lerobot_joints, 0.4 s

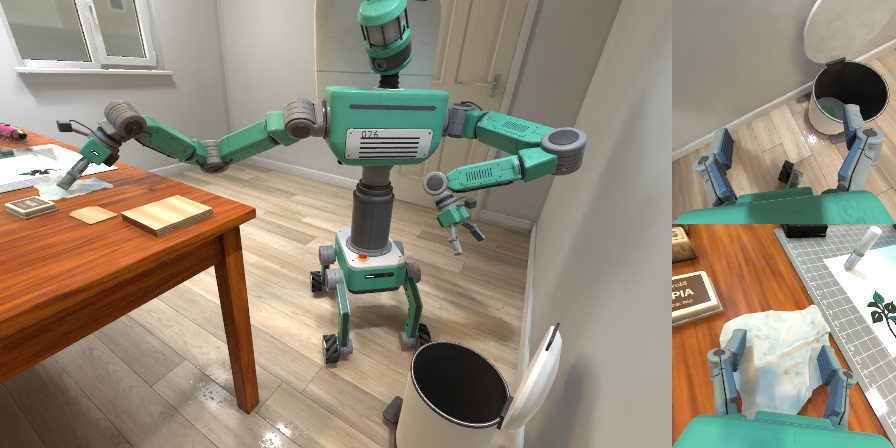R joints 140 127 76 104 32 86 39, 194 -908 774, 20 -71 -67, -96 -27 0, 84. L joints 88 22 60 134 42 109 147, 388 183 604, 61 36 -70, 50 -86 0, 116. Torso joints 60. Base. Camera 1071 -380 1059, -87 19 -45, 19 98 4
{"right_j1.pos": 140.1, "right_j2.pos": 127.4, "right_j3.pos": 75.6, "right_j4.pos": 104.2, "right_j5.pos": 32.4, "right_j6.pos": 86.0, "right_j7.pos": 39.1, "right_grip.pos": 72, "left_j1.pos": 87.9, "left_j2.pos": 21.9, "left_j3.pos": 60.3, "left_j4.pos": 133.8, "left_j5.pos": 42.2, "left_j6.pos": 108.6, "left_j7.pos": 147.3, "left_grip.pos": 100, "t1.pos": 60.4, "forward.pos": 0.0, "left.pos": 0.0, "turn_left.pos": 0.0}

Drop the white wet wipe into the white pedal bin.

{"right_j1.pos": 140.2, "right_j2.pos": 128.0, "right_j3.pos": 74.4, "right_j4.pos": 103.3, "right_j5.pos": 32.1, "right_j6.pos": 84.3, "right_j7.pos": 39.4, "right_grip.pos": 72, "left_j1.pos": 87.9, "left_j2.pos": 21.8, "left_j3.pos": 60.4, "left_j4.pos": 133.7, "left_j5.pos": 42.2, "left_j6.pos": 108.6, "left_j7.pos": 147.3, "left_grip.pos": 100, "t1.pos": 60.4, "forward.pos": 0.0, "left.pos": 0.2, "turn_left.pos": 0.0}
